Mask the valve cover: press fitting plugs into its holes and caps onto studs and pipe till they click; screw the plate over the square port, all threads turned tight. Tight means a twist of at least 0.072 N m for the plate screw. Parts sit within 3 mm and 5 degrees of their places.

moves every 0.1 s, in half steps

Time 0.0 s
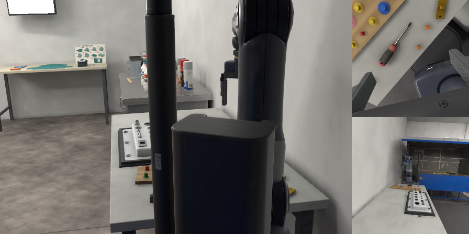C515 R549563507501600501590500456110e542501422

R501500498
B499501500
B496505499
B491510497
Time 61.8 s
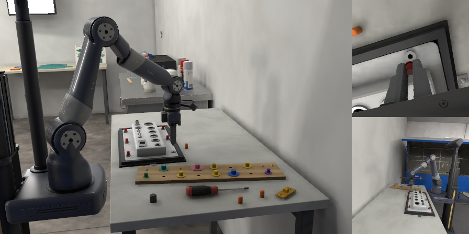C515 R495619591500600500516500401010e439509555

R501510498
R501522498
R499530497
R499532497
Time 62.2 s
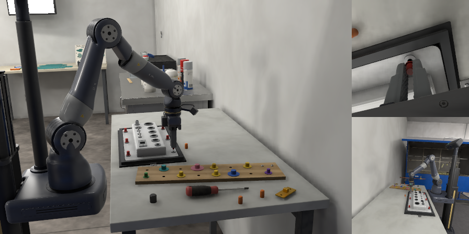C515 R495624591500600500516500401010e441510556

R499530497
R501530498
R499526497
R499528497
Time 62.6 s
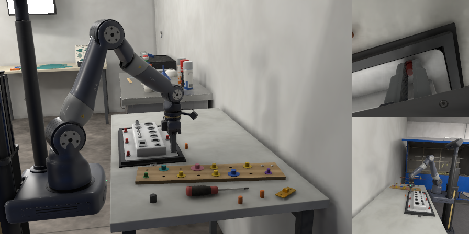C515 R495627591500600501516501401011e443511558

R499530497
hold
hold
R499514497
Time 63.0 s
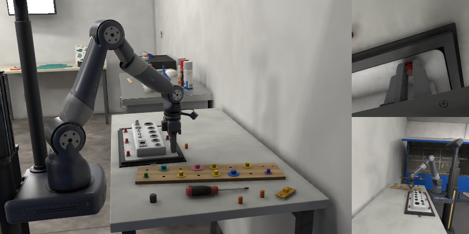C515 R495627591500600501516501401010e443511558

R499502497500500500514
R499500497
hold
hold
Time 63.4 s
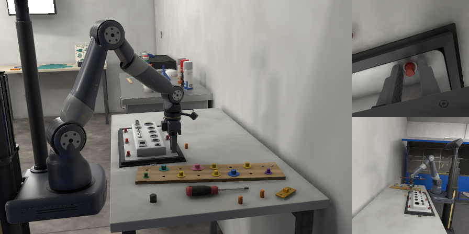C515 R495628591500600501516501401024e443511558

R499494497
R499484497
R503474495
R520466476
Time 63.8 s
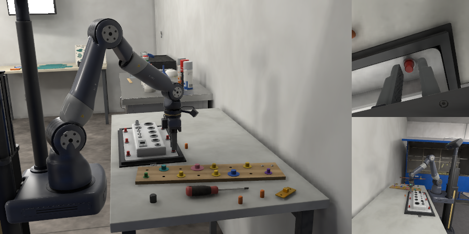C515 R496624590500600501516500401024e442510557

R541464456
R560476436
R568490424
R572500419
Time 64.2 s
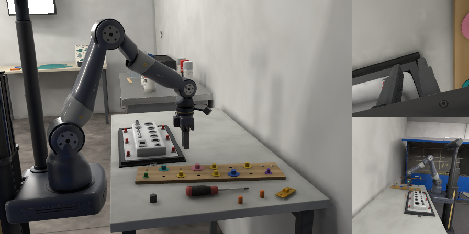C515 R509620576500600501516501401024e445511551

R572500419
R573500417
R572502419
R566506427
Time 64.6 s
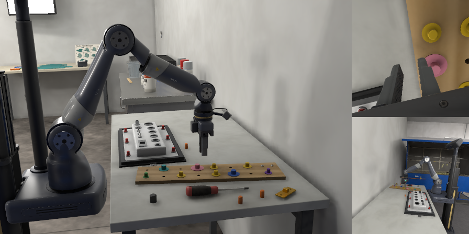C515 R525620559500600501516501401024e455515545

R558508435
R536514457
R519518478
R505512494
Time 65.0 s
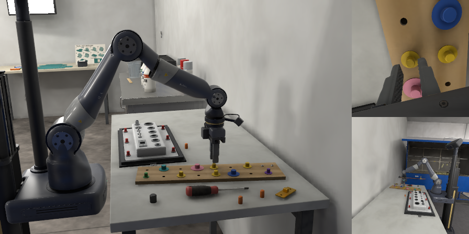C515 R532623551500600500516500401024e462519542

hold
hold
hold
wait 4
R497510501
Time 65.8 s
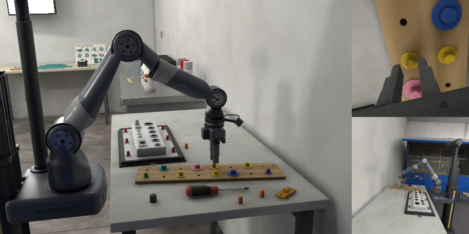C515 R532623551500600500516500401024e462520542

R497522501
R497526501
R498524499
R496514498
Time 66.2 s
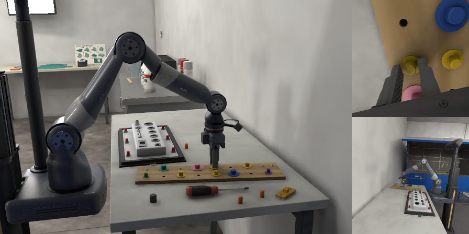C515 R532628551500600500516500401024e464521542

hold
hold
R500498500500500500476
hold
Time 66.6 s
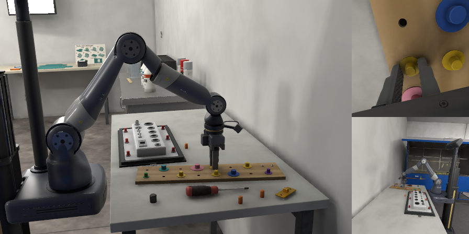C515 R532629551500600500516500401020e464521542

hold
hold
hold
hold
R498486499
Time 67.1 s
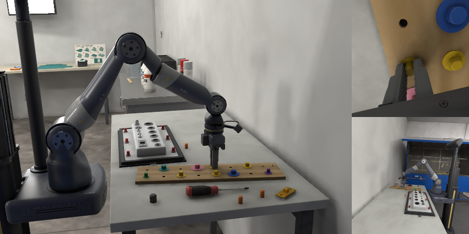C515 R532629551500600500516500401013e464521542

R497470501
R485452517
R472444540
R456454563
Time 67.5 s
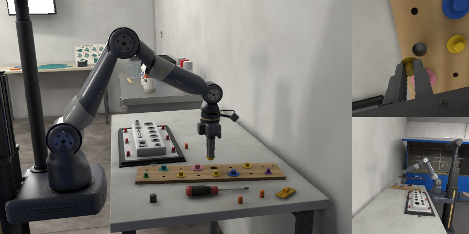C515 R528619557500600500516500401013e459517544

R443470581
R436482591
R438488592
R438488592
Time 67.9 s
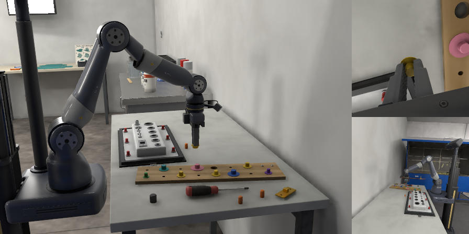C515 R515615577500600500516500401013e449513550

R439488590
R439486590
R439486590
R436488591
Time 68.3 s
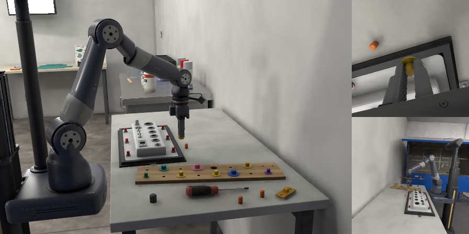C515 R502613597500600500516500401013e442511557

R439488590
R439488590
R438488592
R439488590500500500500
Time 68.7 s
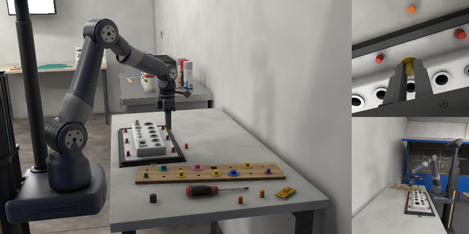C515 R490611614500600500516500401013e437511564

R439486590
R439486590
R439488590
R445494582
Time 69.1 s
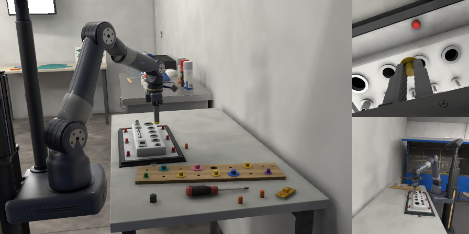C515 R476608635501600500516500401013e433513572

R451498574
R466508548
R482514523
R495510506
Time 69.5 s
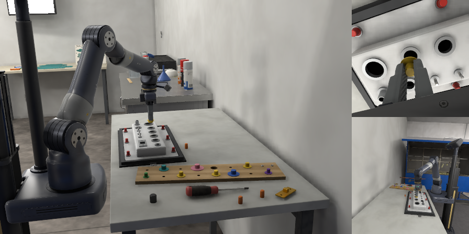C515 R469610646500600500516500401013e431516579

hold
hold
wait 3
R502498496
hold
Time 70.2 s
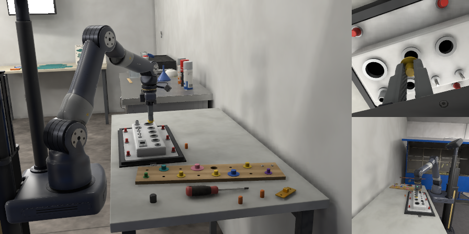C515 R469610646500600500516500401013e432516579

hold
hold
R500512496
R500524496
R500530496
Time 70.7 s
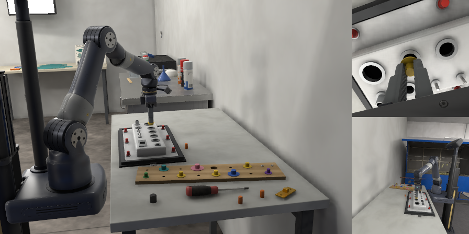C515 R469613646500600500516500401013e432516580

R499530497
R499530497
R499528497
R499528497
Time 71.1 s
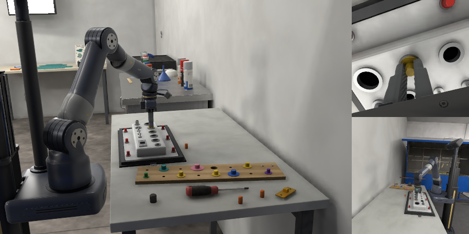C515 R469618646500600501516501401013e433518582

R499534497
R499534497
hold
hold
R500516496
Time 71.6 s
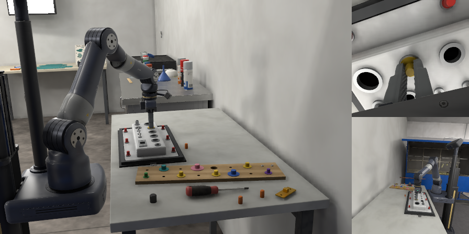C515 R469618646500600501516501401013e433518582

R500502496497500501513
R500500496
hold
hold
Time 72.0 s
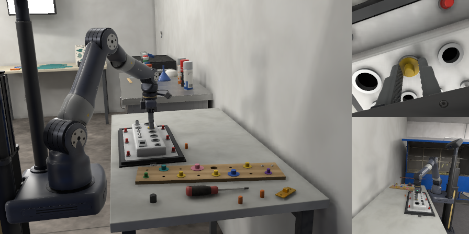C515 R469618646500600500516500401026e433518582

R498496499
R498486499
R500474496
R500468467
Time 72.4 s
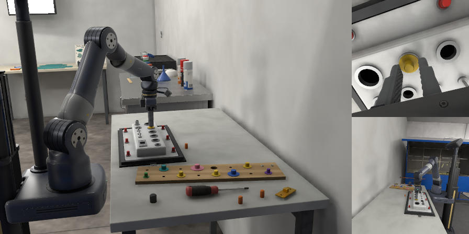C515 R469616645500600500516500401026e433517581

R501470438
R502482412
R503496397
R502504390
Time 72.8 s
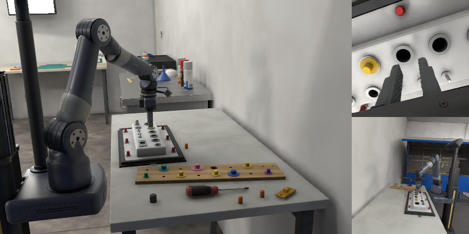C515 R470612626500600500516500401026e429510569

R502508390500500500500
R503508393
R502508390
R502508390
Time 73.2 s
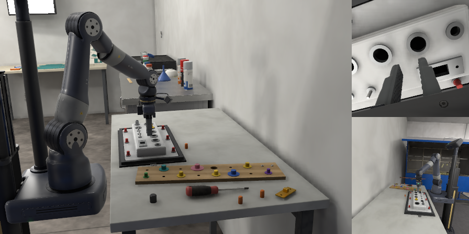C515 R470615602500600500516500401026e425505555

R502508390
R504508391
R503508393
R503508393
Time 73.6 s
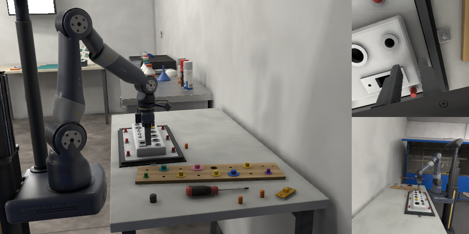C515 R471617579500600500516500401026e420502545

R504508391500500500500
R504508391
R504508391
R504508391
